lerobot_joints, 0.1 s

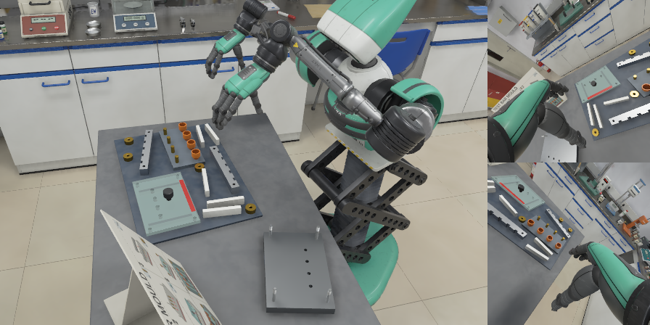R joints 14 79 39 137 86 -98 40, 392 -310 205, 0 0 -100, 100 0 0, 96, tips 15 -12 123, 21 106 124, 4 106 125, -13 107 122, -28 104 102. L joints 125 35 -74 96 78 -98 58, 550 89 296, 0 0 -100, -100 0 0, 96, tips 15 12 123, 21 -106 124, 4 -106 125, -13 -107 122, -28 -104 102. Torso joints 162. Base. Camera 955 888 844, -37 -70 -61, -89 45 3
{"right_j1.pos": 14.4, "right_j2.pos": 79.5, "right_j3.pos": 39.4, "right_j4.pos": 137.2, "right_j5.pos": 86.2, "right_j6.pos": -98.2, "right_j7.pos": 40.5, "right_grip.pos": 100, "right_thumb_x.pos": 15.0, "right_thumb_y.pos": -12.0, "right_thumb_z.pos": 123.1, "right_index_x.pos": 21.1, "right_index_y.pos": 105.6, "right_index_z.pos": 124.2, "right_middle_x.pos": 4.0, "right_middle_y.pos": 106.3, "right_middle_z.pos": 125.3, "right_ring_x.pos": -12.5, "right_ring_y.pos": 106.7, "right_ring_z.pos": 121.6, "right_little_x.pos": -28.1, "right_little_y.pos": 104.4, "right_little_z.pos": 102.2, "left_j1.pos": 125.2, "left_j2.pos": 35.4, "left_j3.pos": -74.3, "left_j4.pos": 95.8, "left_j5.pos": 78.4, "left_j6.pos": -97.7, "left_j7.pos": 58.0, "left_grip.pos": 100, "left_thumb_x.pos": 15.1, "left_thumb_y.pos": 12.0, "left_thumb_z.pos": 123.1, "left_index_x.pos": 21.1, "left_index_y.pos": -105.7, "left_index_z.pos": 124.2, "left_middle_x.pos": 4.0, "left_middle_y.pos": -106.2, "left_middle_z.pos": 125.3, "left_ring_x.pos": -12.5, "left_ring_y.pos": -106.9, "left_ring_z.pos": 121.5, "left_little_x.pos": -28.1, "left_little_y.pos": -104.4, "left_little_z.pos": 102.2, "t1.pos": 161.8, "forward.pos": 0.0, "left.pos": 0.0, "turn_left.pos": 0.0}

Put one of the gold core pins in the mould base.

{"right_j1.pos": 14.4, "right_j2.pos": 80.0, "right_j3.pos": 39.1, "right_j4.pos": 137.2, "right_j5.pos": 86.3, "right_j6.pos": -97.8, "right_j7.pos": 40.8, "right_grip.pos": 100, "right_thumb_x.pos": 14.9, "right_thumb_y.pos": -12.0, "right_thumb_z.pos": 123.1, "right_index_x.pos": 21.1, "right_index_y.pos": 105.6, "right_index_z.pos": 124.3, "right_middle_x.pos": 3.9, "right_middle_y.pos": 106.3, "right_middle_z.pos": 125.3, "right_ring_x.pos": -12.6, "right_ring_y.pos": 106.7, "right_ring_z.pos": 121.6, "right_little_x.pos": -28.1, "right_little_y.pos": 104.3, "right_little_z.pos": 102.2, "left_j1.pos": 125.2, "left_j2.pos": 35.6, "left_j3.pos": -74.4, "left_j4.pos": 95.8, "left_j5.pos": 78.4, "left_j6.pos": -97.6, "left_j7.pos": 57.8, "left_grip.pos": 100, "left_thumb_x.pos": 15.1, "left_thumb_y.pos": 12.0, "left_thumb_z.pos": 123.1, "left_index_x.pos": 21.1, "left_index_y.pos": -105.7, "left_index_z.pos": 124.2, "left_middle_x.pos": 4.0, "left_middle_y.pos": -106.2, "left_middle_z.pos": 125.3, "left_ring_x.pos": -12.5, "left_ring_y.pos": -106.9, "left_ring_z.pos": 121.5, "left_little_x.pos": -28.1, "left_little_y.pos": -104.4, "left_little_z.pos": 102.2, "t1.pos": 161.8, "forward.pos": -8.6, "left.pos": -23.6, "turn_left.pos": -5.2}
